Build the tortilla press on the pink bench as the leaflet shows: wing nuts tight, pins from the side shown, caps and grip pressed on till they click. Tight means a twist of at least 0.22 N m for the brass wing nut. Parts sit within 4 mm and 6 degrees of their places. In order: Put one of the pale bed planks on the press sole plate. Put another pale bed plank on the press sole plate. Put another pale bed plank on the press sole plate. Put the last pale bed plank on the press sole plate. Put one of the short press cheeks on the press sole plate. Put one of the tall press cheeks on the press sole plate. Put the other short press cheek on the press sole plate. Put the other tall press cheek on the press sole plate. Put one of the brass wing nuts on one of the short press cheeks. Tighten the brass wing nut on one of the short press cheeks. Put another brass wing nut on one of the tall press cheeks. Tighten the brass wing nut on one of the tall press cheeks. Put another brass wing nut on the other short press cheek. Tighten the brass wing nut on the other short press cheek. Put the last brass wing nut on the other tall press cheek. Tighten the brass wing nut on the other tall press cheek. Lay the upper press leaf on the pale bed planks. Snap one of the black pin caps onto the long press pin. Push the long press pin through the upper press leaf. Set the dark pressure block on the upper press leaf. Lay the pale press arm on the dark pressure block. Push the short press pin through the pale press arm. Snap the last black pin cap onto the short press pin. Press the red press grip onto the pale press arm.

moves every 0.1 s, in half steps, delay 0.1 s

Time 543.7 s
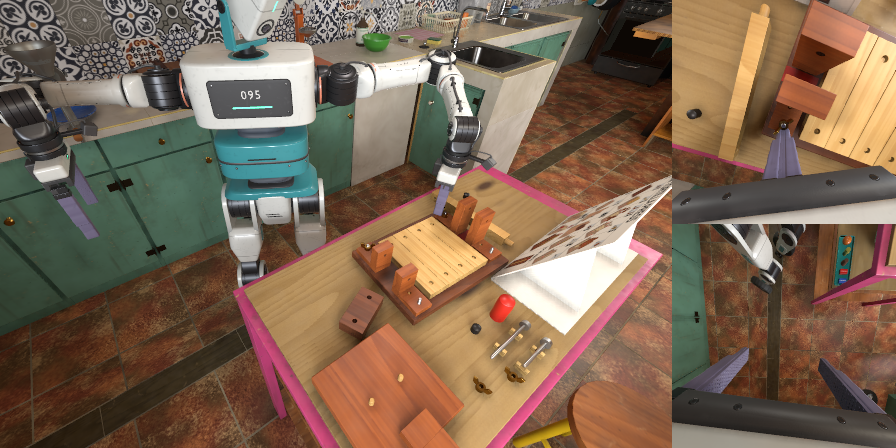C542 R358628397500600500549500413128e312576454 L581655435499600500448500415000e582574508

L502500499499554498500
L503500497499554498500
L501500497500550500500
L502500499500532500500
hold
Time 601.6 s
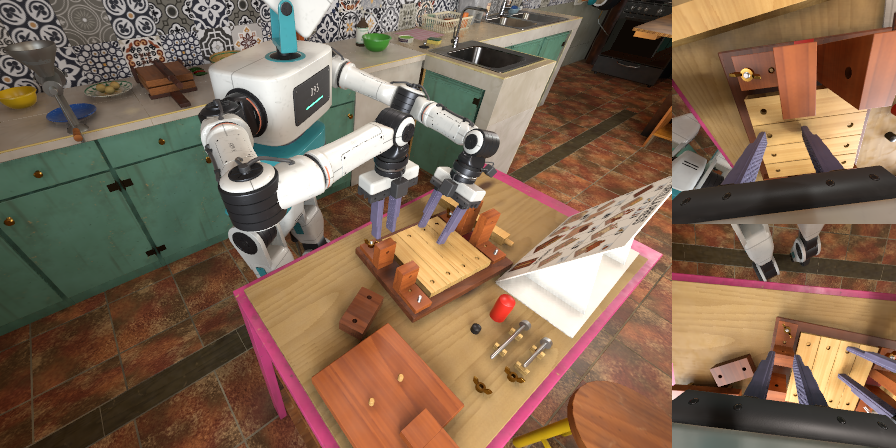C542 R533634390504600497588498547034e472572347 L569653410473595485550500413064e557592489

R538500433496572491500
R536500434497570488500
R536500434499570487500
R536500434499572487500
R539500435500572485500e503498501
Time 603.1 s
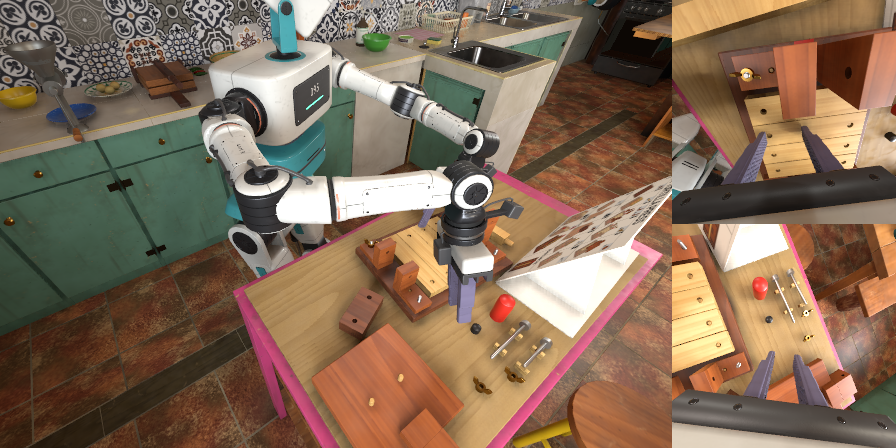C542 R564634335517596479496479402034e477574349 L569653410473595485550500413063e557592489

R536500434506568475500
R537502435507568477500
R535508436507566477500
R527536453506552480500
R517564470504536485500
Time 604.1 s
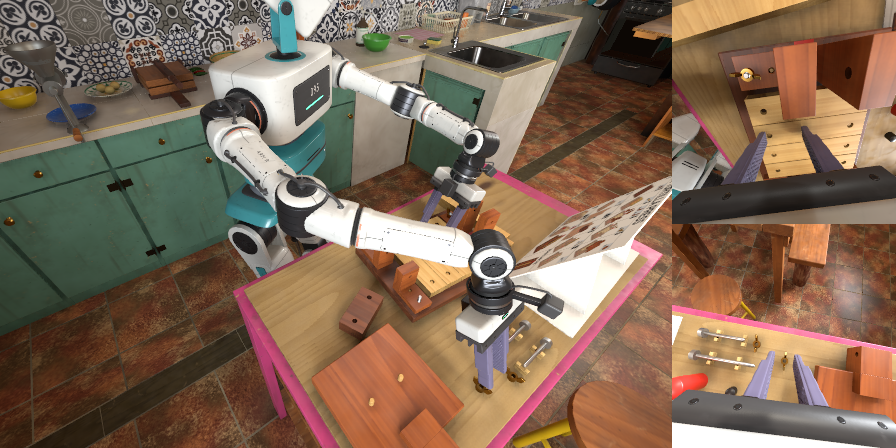C542 R576652313523593471422500438034e489584356 L570653410473595485550500413063e557592489

R500506500
hold
hold
hold
R497516499500502500500
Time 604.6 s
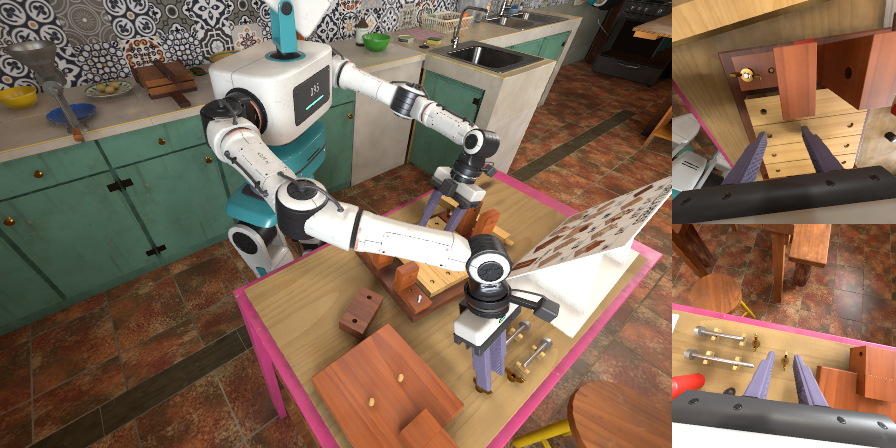C542 R576653313523593470422500438034e489585356 L570653410473595485550500413063e557592489

R496532495502504499500
R496536495
R499530498
R501528502
R501526502
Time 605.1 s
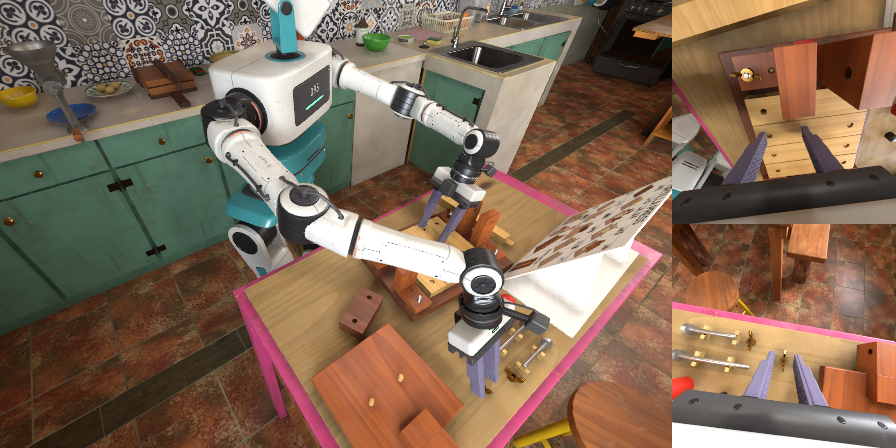C542 R575661312523593471421501439034e489588357 L570653410473595485550500413063e557592489

R500516500
hold
hold
R500500500500500500466
hold
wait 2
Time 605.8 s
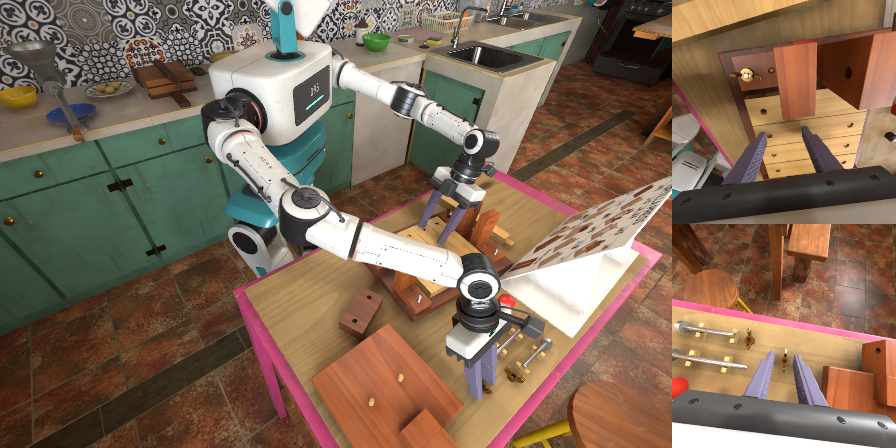C542 R575664313523593471421501439033e489590357 L570653410473595485550500413063e557592489

hold
hold
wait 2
R500478500
R499456503501496502500
R490446522502480504500
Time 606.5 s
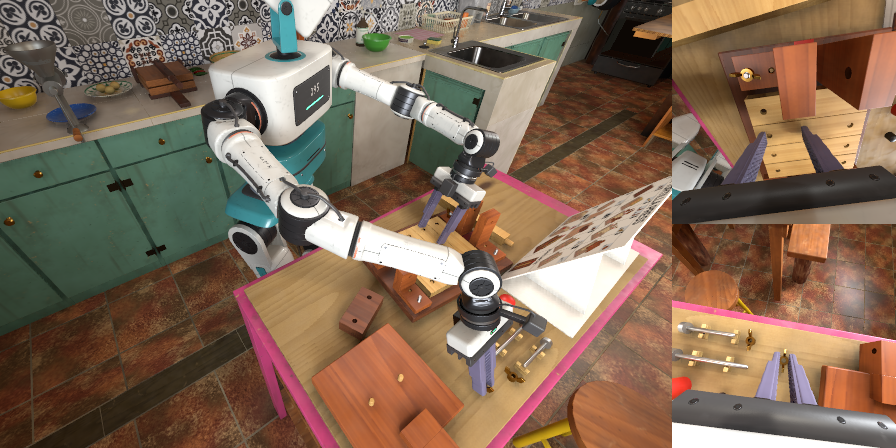C542 R575660313523593471421501439016e489589357 L570653410473595485550500413063e557592489

R478450545502464504500
R464456566503454503500
R457464585504448505500e426480461
R452472594504444505500e429484468
R451478596505444502500e431488474
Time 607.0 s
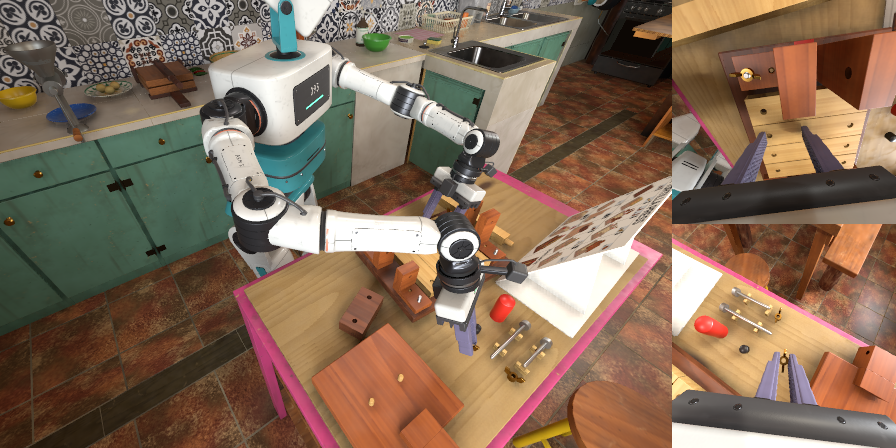C542 R567648329530594482450499414016e474583347 L570653410473595485550500413063e557592489

R451482596504444498500
R452486594501446497500
R459496584501452497500
R467508569501460497500
R480516544502472499500
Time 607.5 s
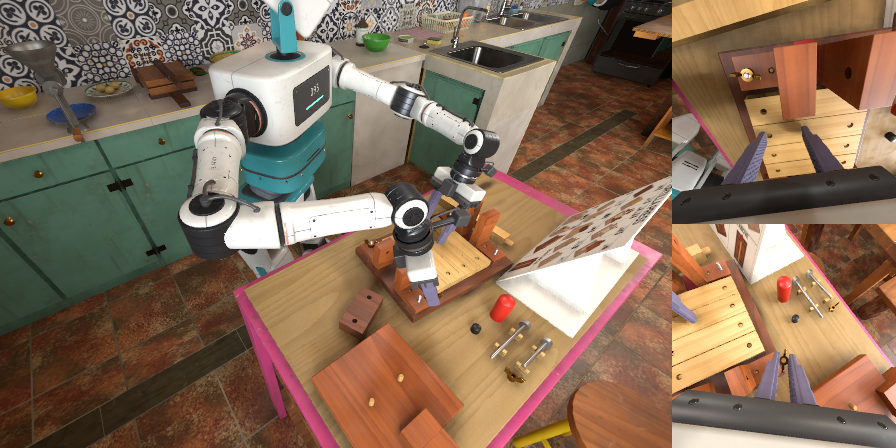C542 R554645353537593498496500400016e457581342 L570653410473595485550500413063e557592489

R489516520502484499500
R497512508502492499500
R499508503
hold
hold
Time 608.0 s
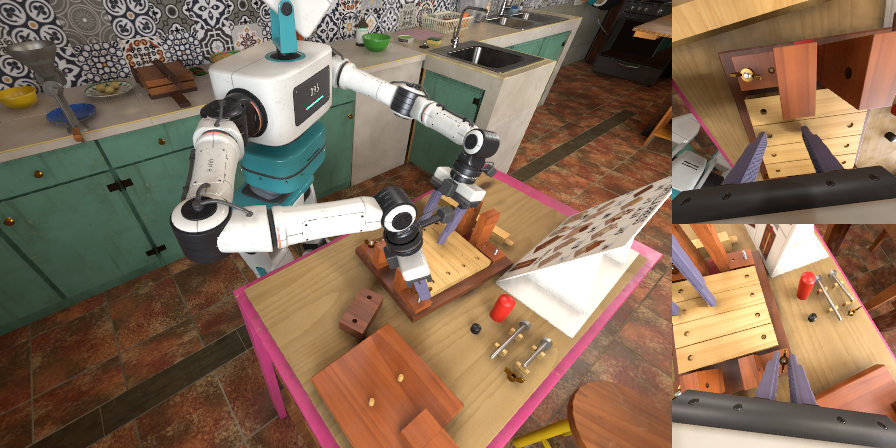C542 R552648358537593503507501400016e453583341 L570653410473595485550500413063e557592489

hold
R500502500
R501506502500504500500
R501510502503506501500
R500512500
R500510500500502500500
R500510500
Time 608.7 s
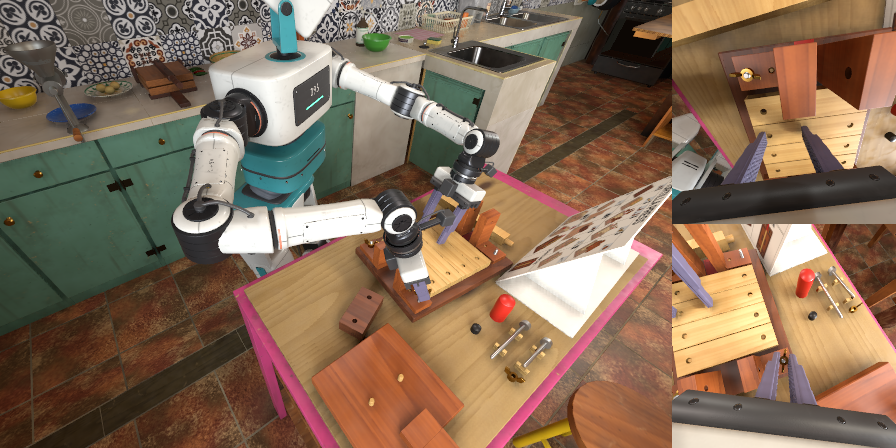C542 R552649358537593503504502400016e454583341 L570653410473595485550500413063e557592489

R500512500
R500512500
R500516500
R502512499
R500506500
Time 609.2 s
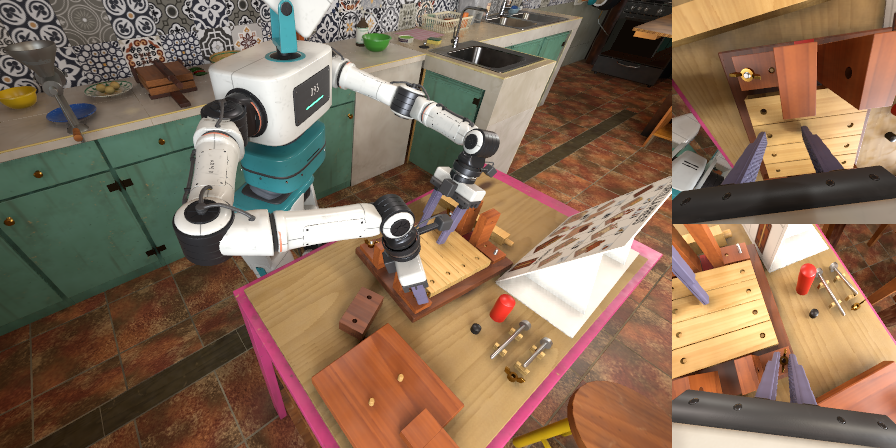C542 R552652358537593503504501400016e454584341 L569653410473595485550500413063e557592489

R502502499
hold
hold
R502502499500528500500 L500506500
R501504497500560500500 L500512500
R501504497502580499500 L500516500
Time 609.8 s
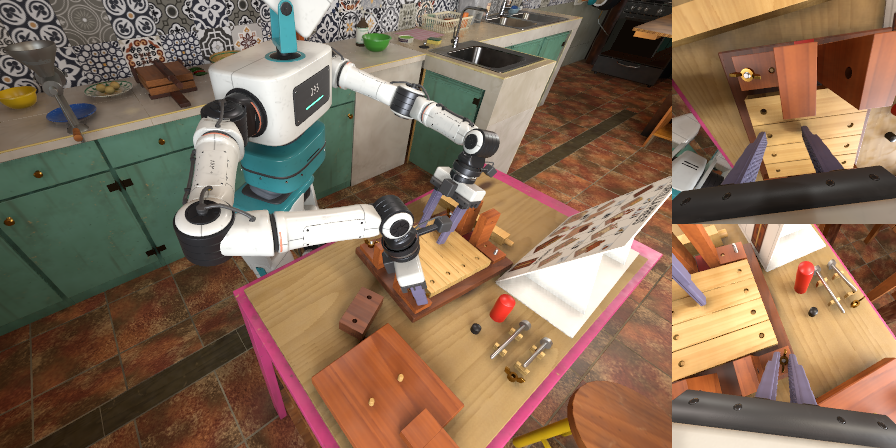C542 R552653358537593499495501400016e454585342 L569653410473595485550500413063e557592489

R501504497502590499500e543500509 L500518500
R501504497503588501500 L500520500
R500504500503580501500
R500504500502560499500
R500504500502536499516
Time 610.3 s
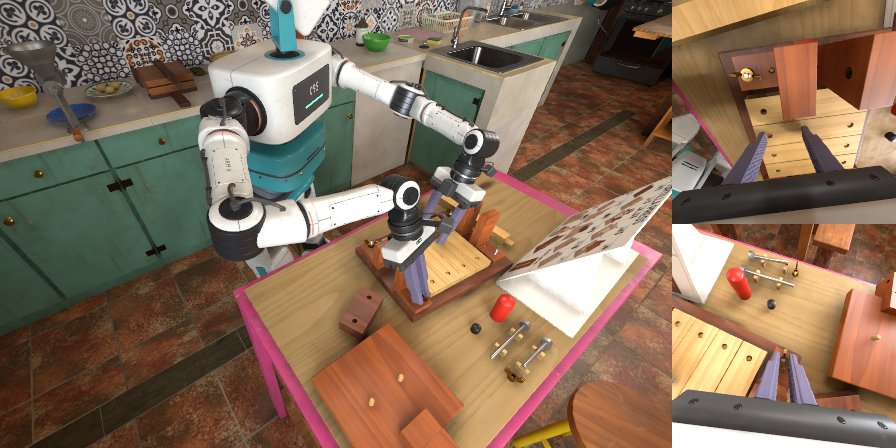C542 R552653357526593473426501433016e466585345 L569653410473595485550500413063e557592488

R502504499502516499500
hold
hold
R502502499503500501500
R501500502509500505500
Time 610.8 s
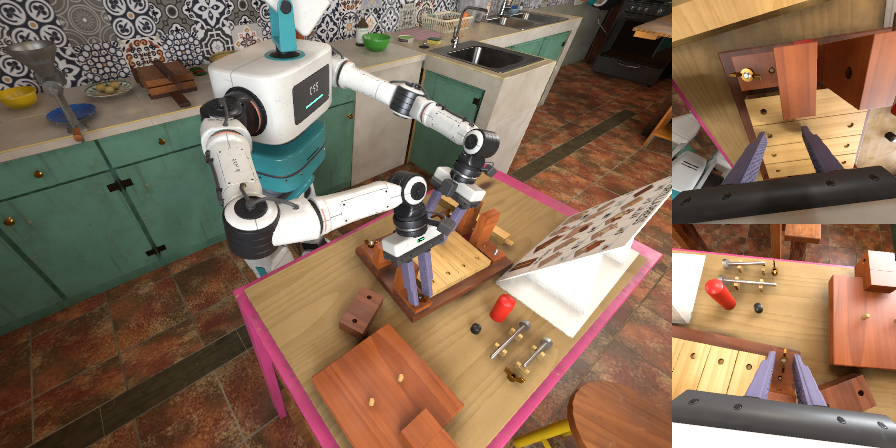C542 R552653357521593469416502446032e470586346 L569653410473595485550500413063e557592488

R503498501516500511500
R502496499523500516500
R500496500526500519500
R500494500528500518500
R502494499525500517500
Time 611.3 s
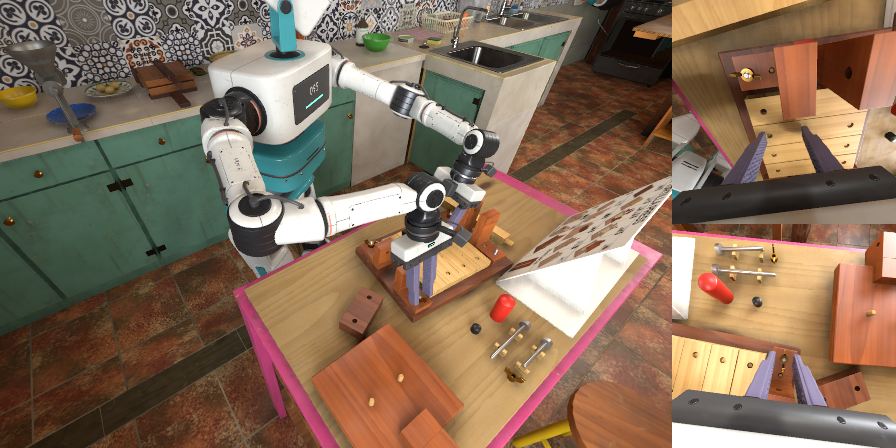C542 R552652358511598484415501447032e473585347 L569653410473595485550500413063e557592488

R502496499519500513500
R503500501512500508500
R502500499506500504500
hold
hold
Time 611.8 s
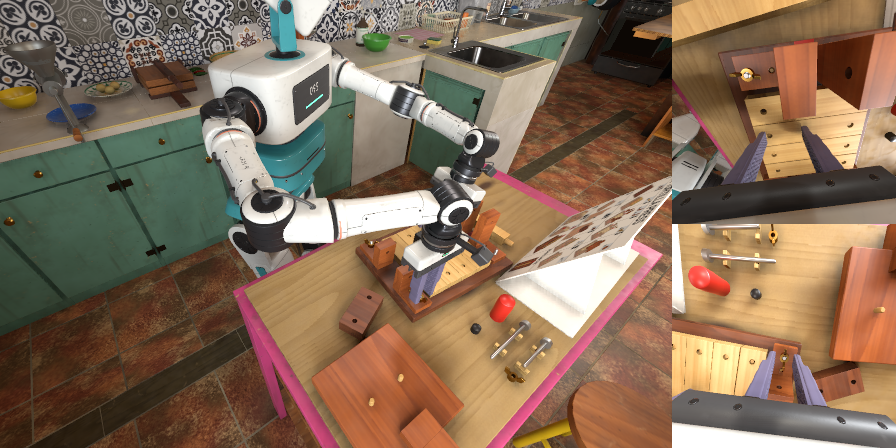C542 R552651358500600500415500447032e477585349 L569653410473595485550500413063e557592488

hold
hold
hold
R503504497
hold
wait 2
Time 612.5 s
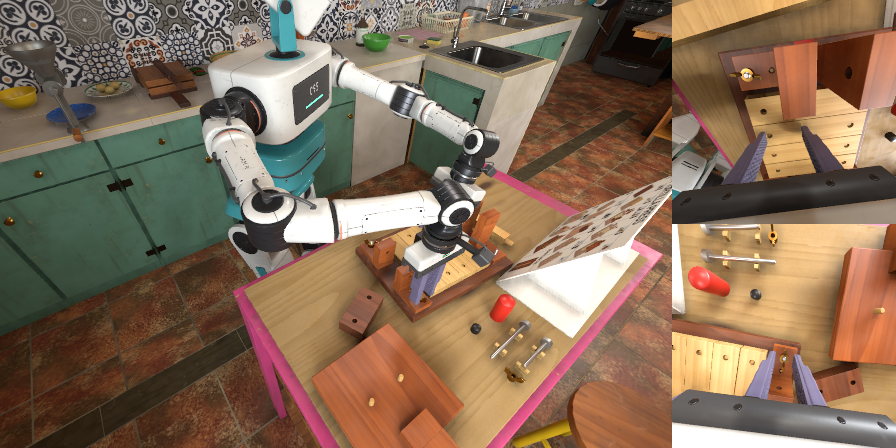C542 R552651358500600500415500447032e477585349 L569653410473595485550500413063e557592488

R506504480500484500500
R509504461500470500500
R505502463500466500500
R499502472500466500500
R491502475500466500500
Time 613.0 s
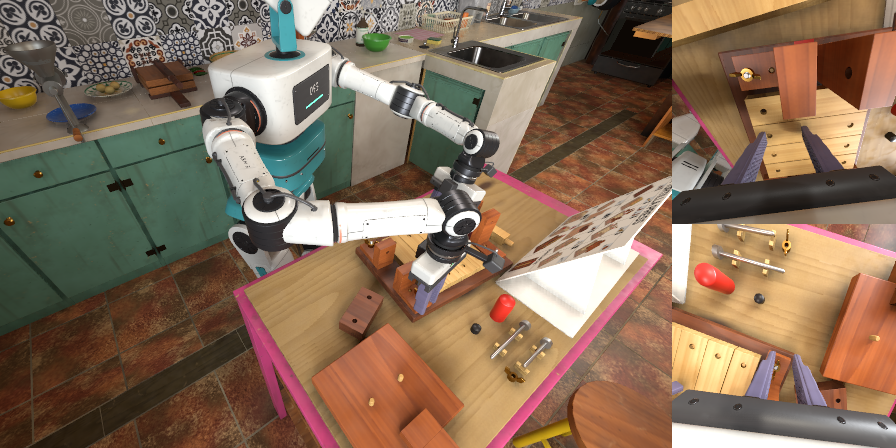C542 R552651351500600500428500430032e478585349 L569653410473595485550500413063e557592488

R486502478498468501500
R478504490498468501500
R474504505500466500500
R471504513501464502500
R471502518500466504500
